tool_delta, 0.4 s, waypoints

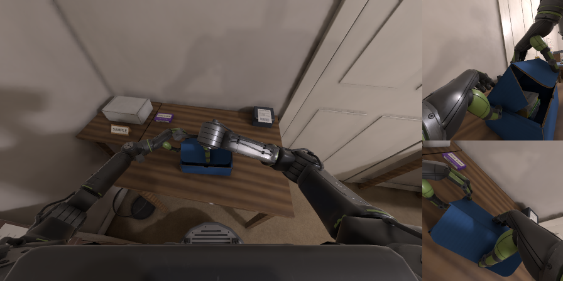R -9 498 341, 0 100 -6, 6 6 100, 96, tips 15 -11 123, 21 102 125, 4 103 125, -13 103 122, -28 102 104. L -131 539 404, 80 59 10, -41 66 -63, 49, tips 16 -16 121, 21 -80 126, 4 -80 125, -12 -80 121, -27 -83 109. Base. Head 0 52. Camera 1411, 0 79 61, 100 0 0

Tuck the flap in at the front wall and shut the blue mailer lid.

R500523527494500502497t500505501i500505498m500497500r500500500l500498501 L498503504500500500514t494514500i500500500m500500500r500500500l500500500 B500500500
